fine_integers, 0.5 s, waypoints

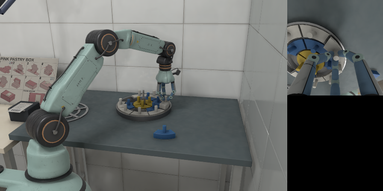R 472 -346 79, 1 0 -100, -93 -36 -1, 9, tips 0 -11 146, 14 8 147, -9 5 146. Base. Camera -777 -525 600, 90 21 -37, 22 -98 -2
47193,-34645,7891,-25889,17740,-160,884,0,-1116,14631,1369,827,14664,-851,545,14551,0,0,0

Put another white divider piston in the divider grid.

47349,-34605,5977,-25870,17792,-245,0,0,110,13989,-271,-446,13645,511,-146,13708,-7,-3,0
